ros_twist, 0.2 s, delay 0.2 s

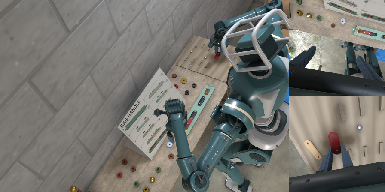R 369 -361 56, 1 1 -100, 100 -3 1, 23. L 250 344 293, 0 0 -100, 0 -100 0, 110. Base. Camera -143 828 1493, 44 -39 -81, -83 -53 -19

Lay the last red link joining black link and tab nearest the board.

right_twist: {linear: {x: -0.047, y: 0.233, z: 0.001}, angular: {x: -0.03, y: 0.01, z: 0.04}}
right_gripper: {position: 0.000}
left_twist: {linear: {x: 0.000, y: 0.000, z: 0.000}, angular: {x: 0.00, y: 0.00, z: 0.00}}
left_gripper: {position: 0.110}
cmd_vel: {linear: {x: 0.000, y: 0.000}, angular: {z: 0.00}}
